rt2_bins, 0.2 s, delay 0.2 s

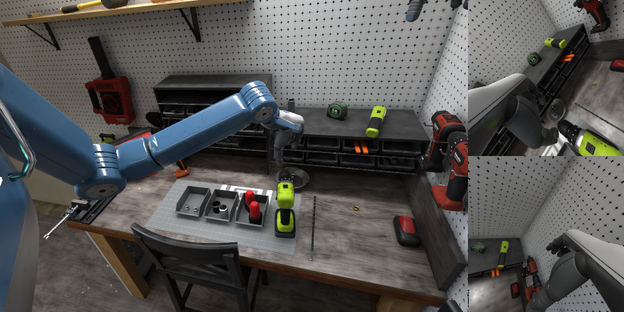R 915 177 696, 0 0 -100, 100 0 0, 136, tips 21 -16 175, 30 148 177, 6 149 178, -18 150 173, -40 147 146. L 710 397 287, 3 7 -100, -94 -35 -5, 42, tips 21 -21 175, 22 -105 167, 8 -61 106, -14 -57 94, -30 -56 85. Camera 268 -152 791, 33 75 -58, 87 -47 -11

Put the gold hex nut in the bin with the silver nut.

0 128 128 128 128 128 128 0 128 128 128 128 128 128 128 128 128 128 128 128 128 128 128 149 97 120 133 129 136 203 129 128 128 129 128 128 128 128 128 128 128 128 128 128 128
